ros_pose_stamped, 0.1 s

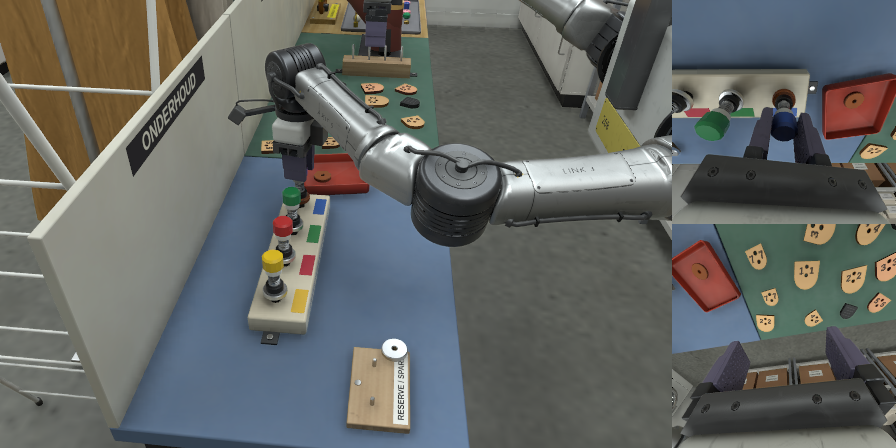R 528 -228 241, 0 0 -100, 0 -100 0, 94. L 639 103 110, 0 0 -100, -18 -98 0, 29. Camera 496 900 608, 8 -79 -61, -99 -10 1
right_pose: {position: {x: 0.5276, y: -0.2276, z: 0.2415}, orientation: {x: 1.000, y: 0.000, z: 0.000, w: 0.000}}
right_gripper: {position: 0.0940}
left_pose: {position: {x: 0.6391, y: 0.1031, z: 0.1105}, orientation: {x: 0.996, y: -0.093, z: 0.001, w: 0.001}}
left_gripper: {position: 0.0286}

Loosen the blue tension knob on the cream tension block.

right_pose: {position: {x: 0.5284, y: -0.2276, z: 0.2421}, orientation: {x: 1.000, y: 0.000, z: 0.000, w: 0.000}}
left_pose: {position: {x: 0.6401, y: 0.1033, z: 0.1134}, orientation: {x: 0.989, y: 0.151, z: 0.001, w: 0.001}}
left_gripper: {position: 0.0000}
